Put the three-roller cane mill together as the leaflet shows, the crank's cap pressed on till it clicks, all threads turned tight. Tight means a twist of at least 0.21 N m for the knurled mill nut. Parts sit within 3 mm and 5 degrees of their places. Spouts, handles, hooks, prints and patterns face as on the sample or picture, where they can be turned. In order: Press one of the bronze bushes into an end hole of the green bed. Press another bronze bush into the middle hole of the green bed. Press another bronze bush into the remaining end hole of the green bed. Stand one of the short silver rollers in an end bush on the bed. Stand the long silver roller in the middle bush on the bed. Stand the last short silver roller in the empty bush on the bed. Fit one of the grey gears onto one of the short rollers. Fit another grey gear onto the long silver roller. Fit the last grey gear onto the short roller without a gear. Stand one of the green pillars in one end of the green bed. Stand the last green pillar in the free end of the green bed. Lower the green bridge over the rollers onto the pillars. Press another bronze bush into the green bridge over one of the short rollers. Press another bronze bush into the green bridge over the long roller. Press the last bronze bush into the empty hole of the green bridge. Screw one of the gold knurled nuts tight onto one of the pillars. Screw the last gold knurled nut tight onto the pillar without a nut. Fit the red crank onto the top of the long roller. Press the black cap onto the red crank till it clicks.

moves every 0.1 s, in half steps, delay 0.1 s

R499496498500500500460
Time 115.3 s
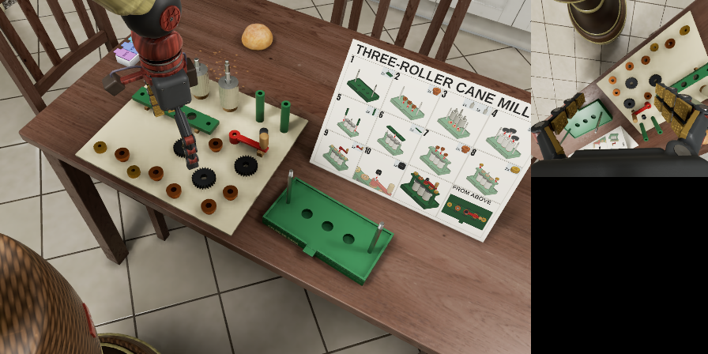C555 R462666388500600499456500590132e416518335

R499494498500498500460
R499492498500498500460
R494500501500486500500
R489514503500470500460
R484530506500450500460
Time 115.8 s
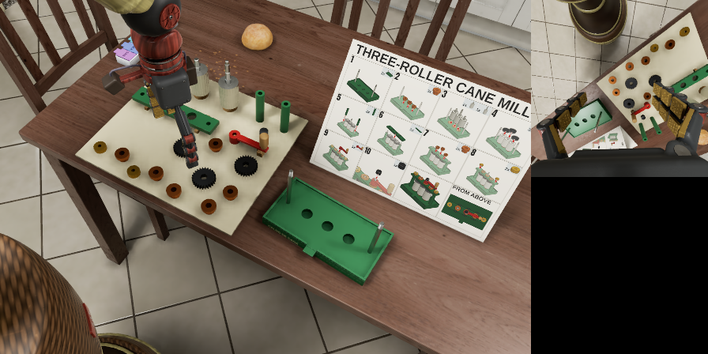C555 R461665388500600499453500588123e416518335

R481540510502434500460
R477548511502424500460
R475552510502418500460
R477552509500418498463
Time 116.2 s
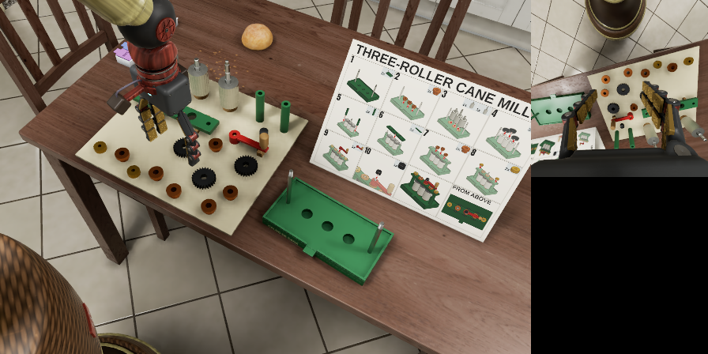C555 R458673391499600499420500561087e418521340

R480552507502418499500
R480554505502418500500
R484554506502418500500
R486554505500418500500
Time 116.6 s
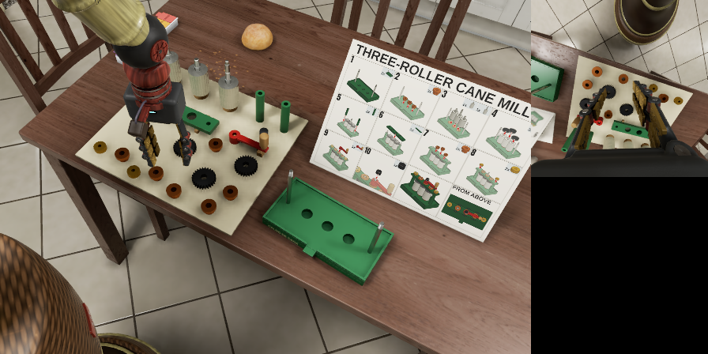C555 R453685393500600500400500507050e420527347

R491554504500420498500
R492552500502422499500
R492550498502426500500
R496544499502434500500
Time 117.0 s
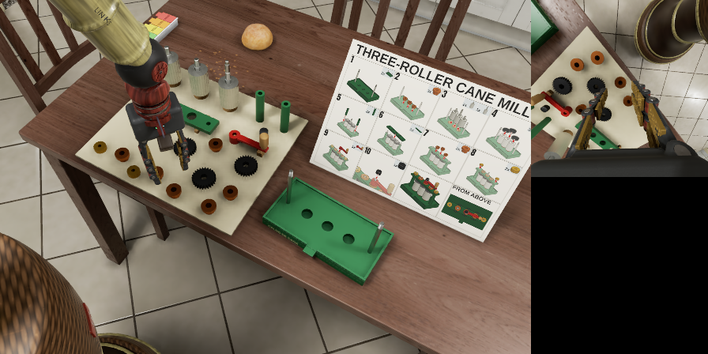C555 R451697394500600499412500453050e424534354

R498538500500444500500
R498528500500458498500
R499518498500472498500
R499510498502486499500
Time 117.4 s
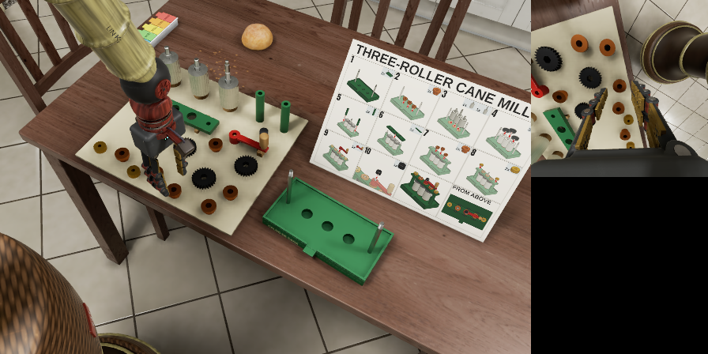C555 R451704394499600499435499424050e427540359

R499504498
R499502498500500500500
hold
hold
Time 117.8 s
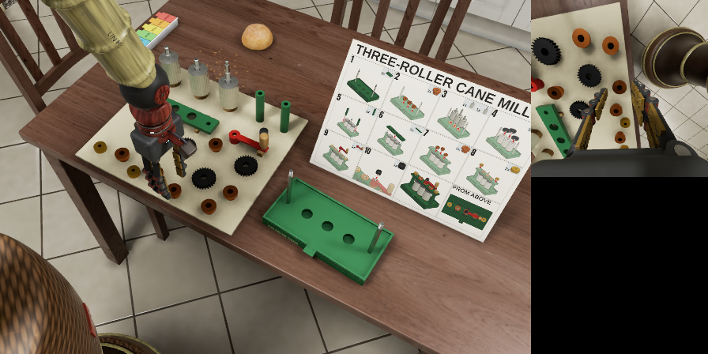C555 R451707394500600500442500418050e427541360

hold
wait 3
R499494496
hold
R499494496
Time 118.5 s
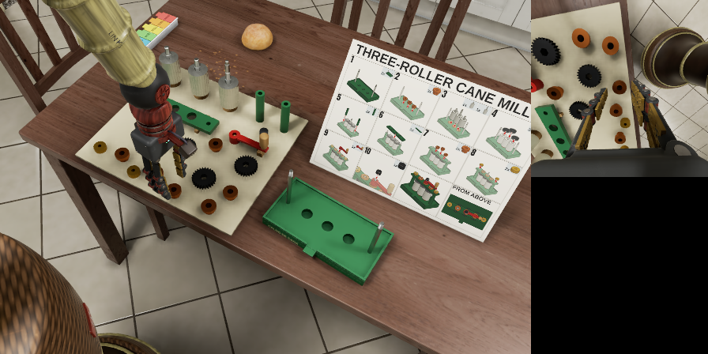C555 R451707394500600500442500418050e427541360

hold
hold
R499500498
R500504498
R500516498
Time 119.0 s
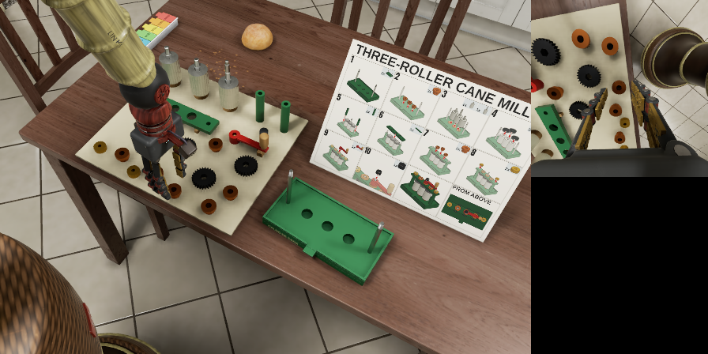C555 R451707394500600500442500418050e427541360

R500528498
R499532498
R499524498502500500474
R499512498
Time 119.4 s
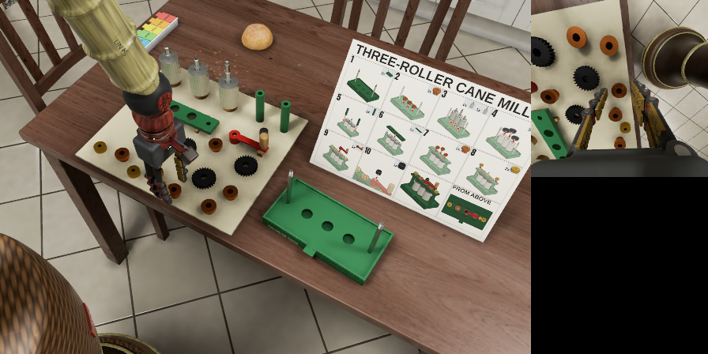C555 R451712394500600499442499418050e429545363

R499504498
hold
hold
hold
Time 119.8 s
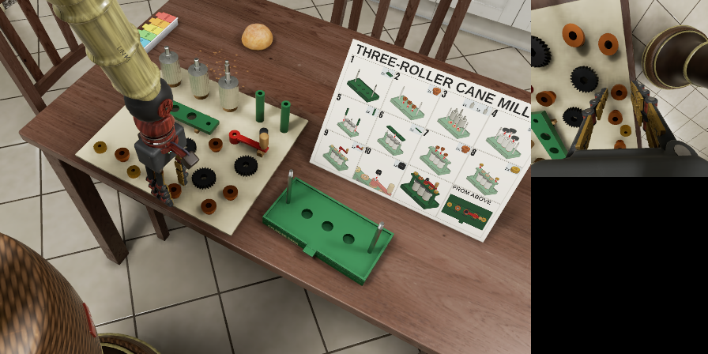C555 R451715394500600500442500418045e430547363

hold
hold
R499490498
R503480497
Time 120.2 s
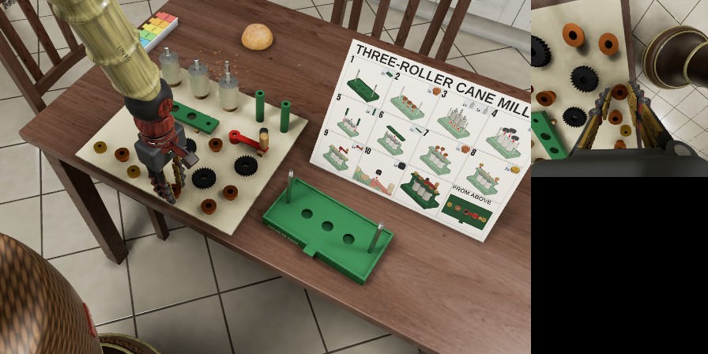C555 R451714394500600500442500418032e430547363

R518460494
R535444490
R561430486
R580426483
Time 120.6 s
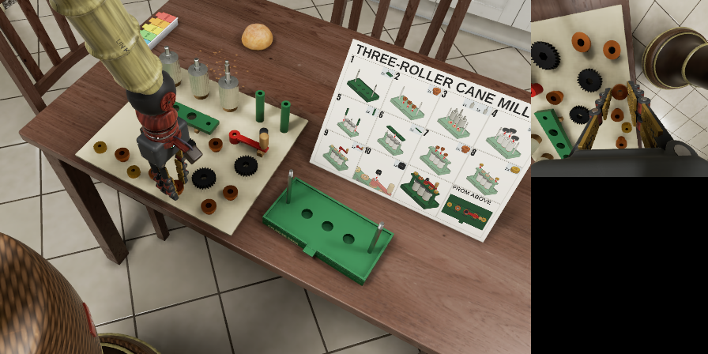C555 R454708393500600501442500418031e430542359

R594426480
R597428481
R598430479
R596432478
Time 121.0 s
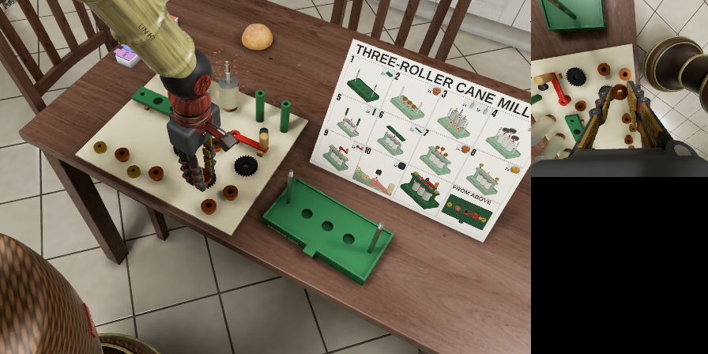C555 R472694390499600501442500418031e434535349

R598432479
R598432479
R598432479
R598434479
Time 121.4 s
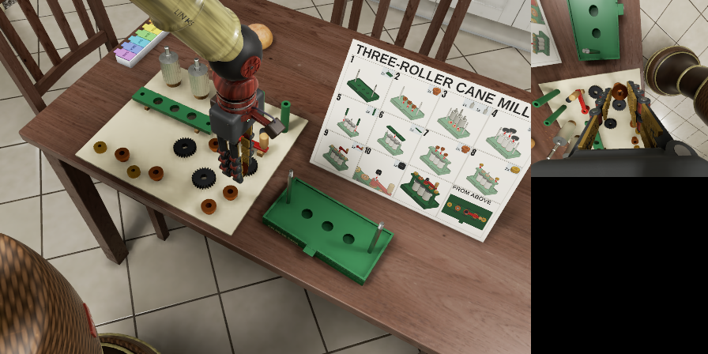C555 R491681386499600501442500418031e438532342

R595448480
R589466481
R579500482
R568530484
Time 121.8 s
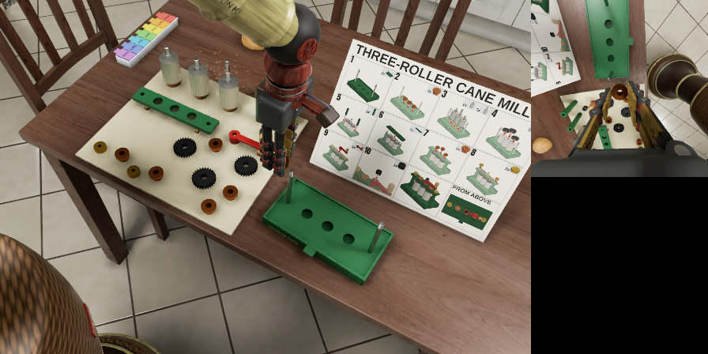C555 R511671383499600500442500418031e445533338

R553566486
R540590489
R524606494
R514608495
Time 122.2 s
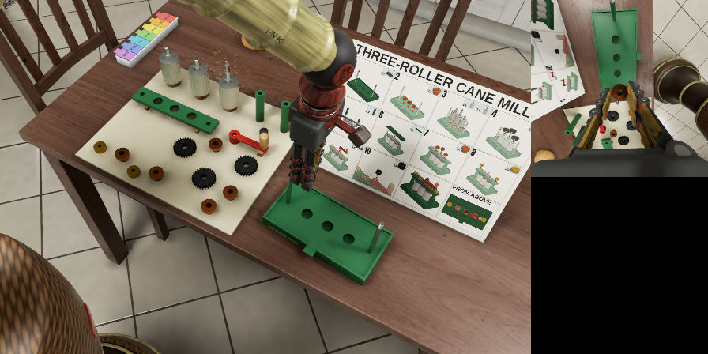C555 R523683380499600500442499418031e455543340

R505596495
R503576497
R499552498
R497532497
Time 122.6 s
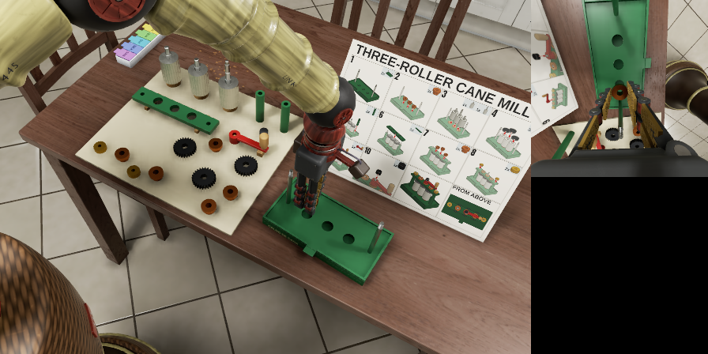C555 R525702380499600500442500418031e463555344

R499514498
R499506498
hold
hold
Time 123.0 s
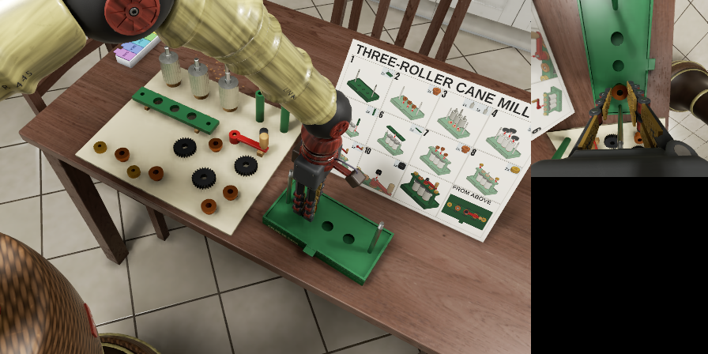C555 R525707380499600500442500418031e465558345

hold
R498498500
R498502501
R498508501
R500512500
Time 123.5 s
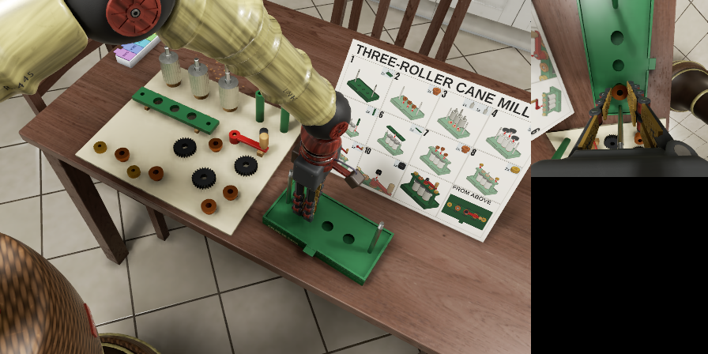C555 R525708380499600500442500418031e465559345

R500512498
R499510498
R499506498
hold
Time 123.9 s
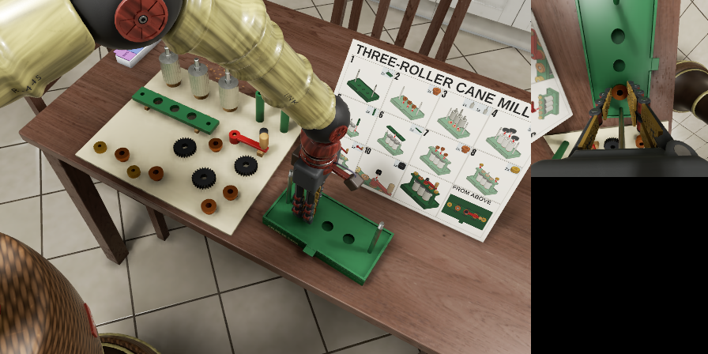C555 R525711380499600500442500418031e466561346

R499506498
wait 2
R499502498
R499500498
R497496497
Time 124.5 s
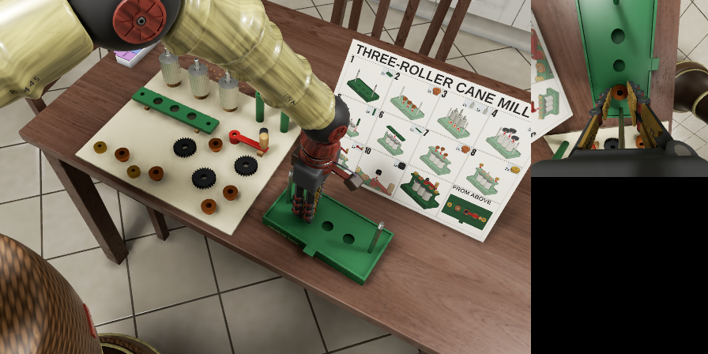C555 R525711380500600500442500418031e466561346

R497494497
R497494497500498498500
R497496497
R497500497
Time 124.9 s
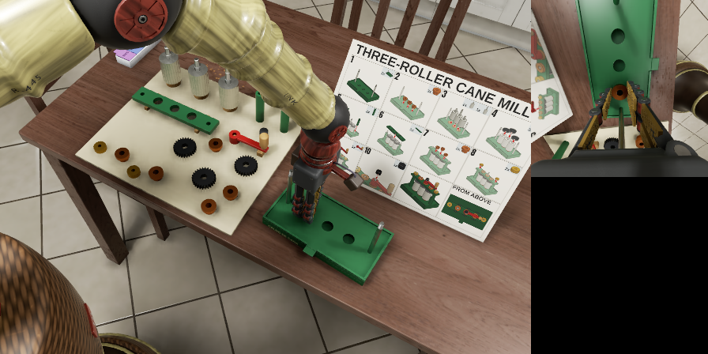C555 R525711380500600500442500418031e466561346

R497502497
R497504497
hold
hold
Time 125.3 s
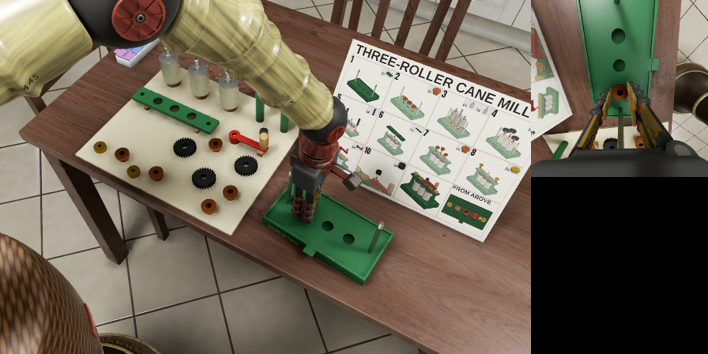C555 R525711380501600501443501418031e465561346

R499502498
hold
hold
R499500498500500500510
R499496498500500500509
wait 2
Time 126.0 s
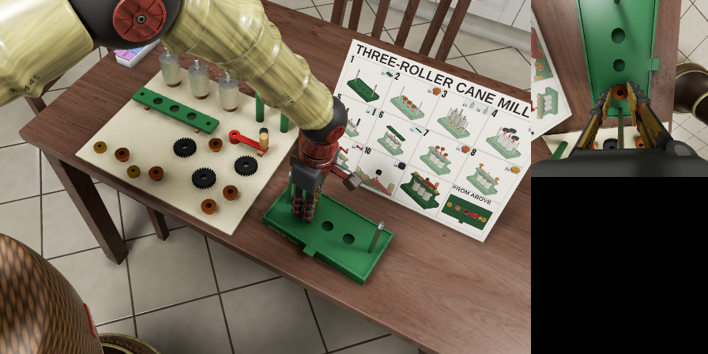C555 R525711380500600500443500418032e466561346

hold
hold
hold
R499494498
R499490498
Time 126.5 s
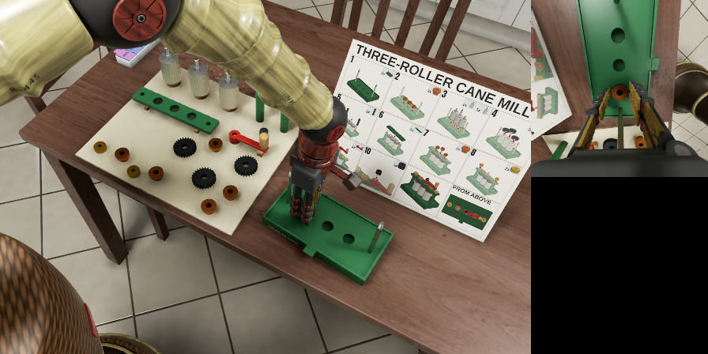C555 R525711380500600500443500418040e465561346

R499482498
R499478496500500502477
R499482496
R499490498
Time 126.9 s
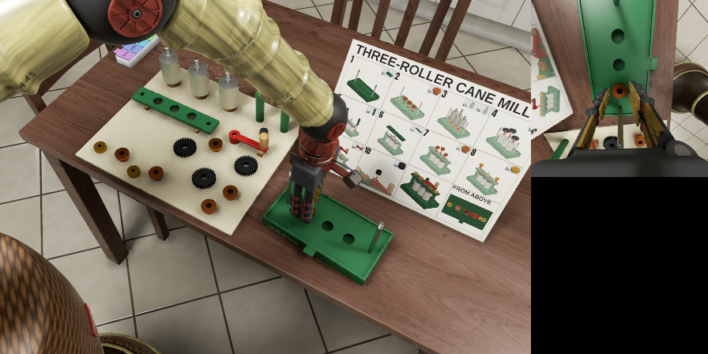C555 R524709380500600500443500418040e465559345

hold
hold
R499498498
R499502496
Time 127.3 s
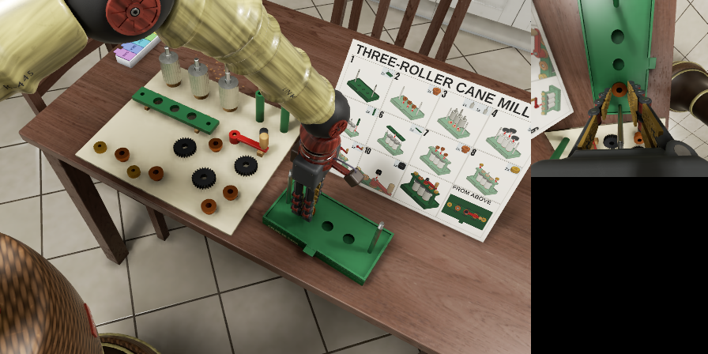C555 R524708380499600500443499418030e465559345

R499508496
R499516498
R500518500
R499520498
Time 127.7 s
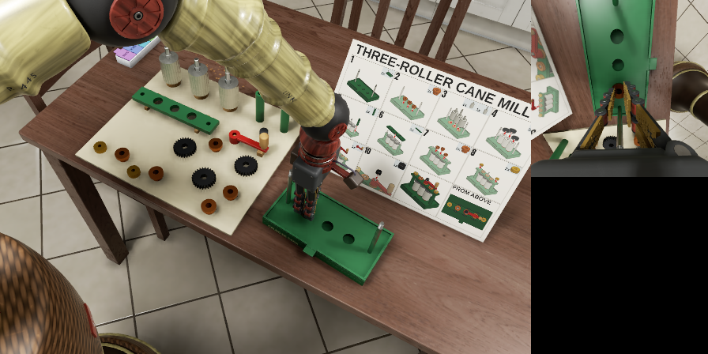C555 R524710380499600500443500418017e465560346

R499526498
R499530498
R499528498
R497524497
